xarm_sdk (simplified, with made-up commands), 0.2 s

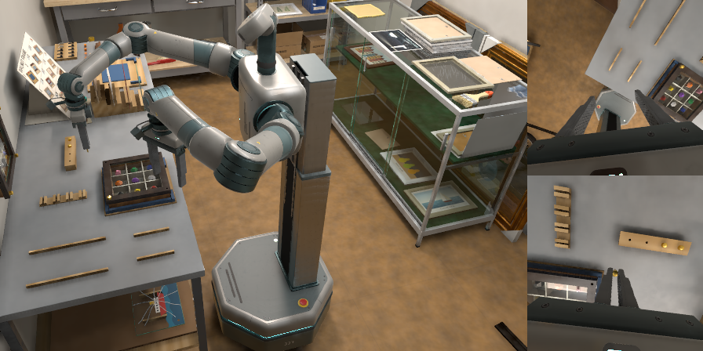R 703 -228 113, 1 -1 -100, 1 -100 1, 12. L 436 266 283, 0 0 -100, 64 -77 0, 90. Base. Camera 504 1409 1190, -24 -74 -63, -96 29 2
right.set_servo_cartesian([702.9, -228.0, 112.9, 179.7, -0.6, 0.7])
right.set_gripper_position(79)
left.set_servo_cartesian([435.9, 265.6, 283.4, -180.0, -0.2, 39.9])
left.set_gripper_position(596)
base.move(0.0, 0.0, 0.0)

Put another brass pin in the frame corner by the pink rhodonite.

right.set_servo_cartesian([660.0, -183.0, 112.0, 180.0, -0.1, 0.7])
right.set_gripper_position(0)
left.set_servo_cartesian([435.7, 266.0, 283.1, -180.1, -0.2, 39.9])
